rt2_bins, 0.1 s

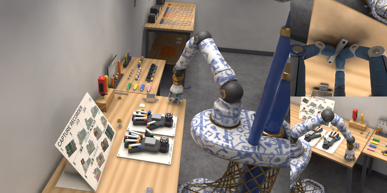R 337 -381 0, 0 0 -100, 14 99 0, 6, tips 0 -15 133, 7 6 130, -5 6 130. Base. Camera 289 1164 1013, 14 -83 -54, -98 -18 3

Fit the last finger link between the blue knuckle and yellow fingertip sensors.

0 132 132 134 128 128 126 255 128 128 128 128 128 128 128 128 128 128 128 128
